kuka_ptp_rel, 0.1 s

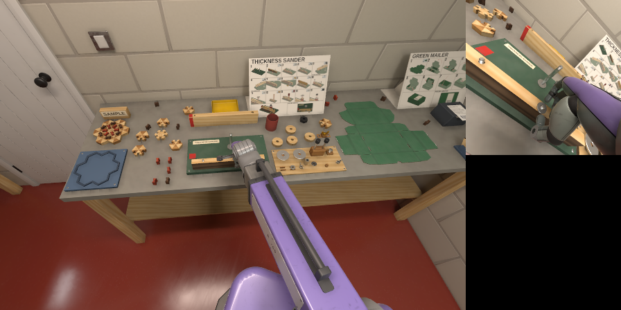R joints -37 80 41 -11 -44 18, 556 367 62, 0 0 -100, 91 41 0, 13, tips 18 25 104, 17 71 105, 6 36 86, -9 31 78, -18 32 70. Torso joints 697. Base. Camera 26 197 829, 57 20 -80, 33 -94 0

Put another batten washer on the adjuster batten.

PTP_REL {A1 0.64, A2 0.71, A3 -3.4, A4 0.65, A5 -0.59, A6 -1.05}
GRIP(14.2)
